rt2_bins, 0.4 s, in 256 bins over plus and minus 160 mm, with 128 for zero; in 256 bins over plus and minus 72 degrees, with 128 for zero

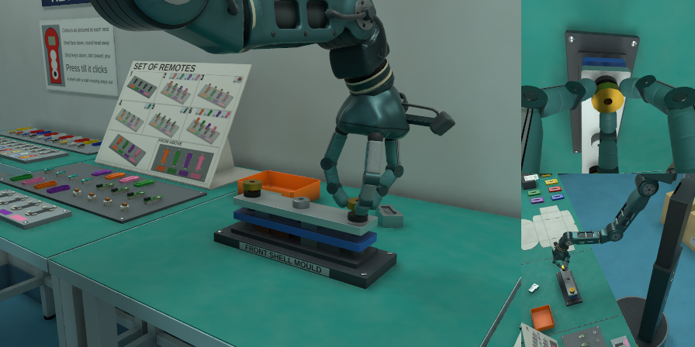R 456 246 102, -12 -5 -99, -92 -36 13, 27, tips 0 -22 151, 19 11 152, -19 11 152. Base. Camera 246 -392 313, 11 96 -25, 99 -11 0

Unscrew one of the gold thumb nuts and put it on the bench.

0 127 128 128 128 128 77 187 128 122 129 134 132 128 124 131 128 128 128 128
